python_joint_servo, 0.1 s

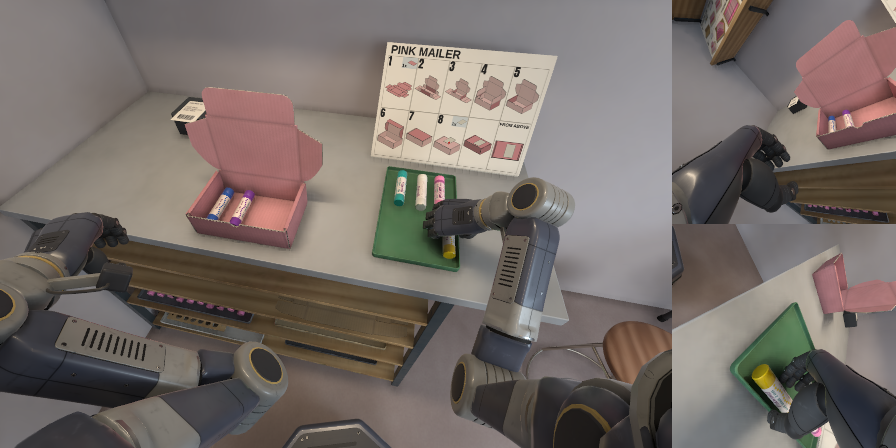R joints 21 25 4 99 29 -100 -98, 507 -307 876, 41 -31 -86, 31 93 -19, 41, tips 15 18 125, 20 74 125, 4 75 125, -12 76 122, -28 77 110. L joints -29 36 65 140 -1 -104 -38, 412 309 1023, 37 6 -93, -91 -16 -38, 29, tips 15 -25 124, 21 -69 125, 4 -68 125, -12 -69 122, -27 -71 109. Torso joints 560. Base. Head -6 50. Camera 109 -8 1416, 64 -6 -77, -10 -100 0
right.servo_j([0.363, 0.438, 0.073, 1.721, 0.503, -1.738, -1.704])
right.gripper.move(0.041)
right.move_thumb(0.015, 0.018, 0.125)
right.move_index(0.020, 0.074, 0.125)
right.move_middle(0.004, 0.075, 0.125)
right.move_ring(-0.012, 0.076, 0.122)
right.move_little(-0.028, 0.077, 0.110)
left.servo_j([-0.507, 0.632, 1.138, 2.439, -0.009, -1.811, -0.670])
left.gripper.move(0.029)
left.move_thumb(0.015, -0.025, 0.124)
left.move_index(0.021, -0.069, 0.125)
left.move_middle(0.004, -0.068, 0.125)
left.move_ring(-0.012, -0.069, 0.122)
left.move_little(-0.027, -0.071, 0.109)
torso.move(0.560)
base.move(0.000, 0.000, 0.000)
head.move(-0.097, 0.871)

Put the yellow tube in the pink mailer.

right.servo_j([0.363, 0.435, 0.073, 1.715, 0.498, -1.734, -1.704])
right.gripper.move(0.042)
right.move_thumb(0.015, 0.019, 0.125)
right.move_index(0.021, 0.075, 0.125)
left.servo_j([-0.509, 0.632, 1.137, 2.437, -0.011, -1.809, -0.668])
left.move_thumb(0.015, -0.024, 0.124)
head.move(-0.096, 0.870)
